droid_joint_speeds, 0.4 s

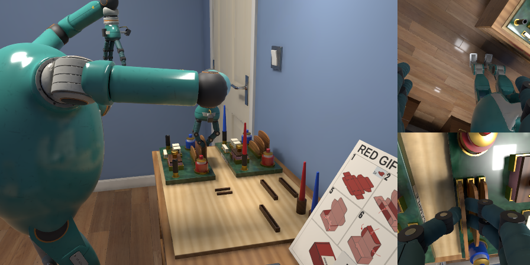R joints 76 54 -67 93 90 -84 -97, 478 -173 107, -5 10 -99, -86 49 9, 0, tips 0 -10 145, 12 7 147, -12 8 146. L joints 96 78 -50 111 -63 111 -27, 358 254 383, 0 -1 -100, 0 -100 1, 126, tips 0 75 145, 12 -74 147, -12 -74 147. Torso joints 486. Base. Camera -242 -1034 507, 60 74 -31, 77 -63 -3

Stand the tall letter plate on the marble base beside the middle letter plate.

[0.00, 0.00, 0.00, 0.00, 0.00, 0.00, 0.00, 0.97, 0.000, -0.031, 0.013, 0.000, 0.029, 0.010, 0.000, 0.025, 0.008, 0.00, 0.00, 0.00, 0.00, 0.00, 0.00, 0.00, 0.00, 0.000, 0.000, 0.000, 0.000, 0.000, 0.000, 0.000, 0.000, 0.000, 0.000, 0.000, 0.000, 0.000]
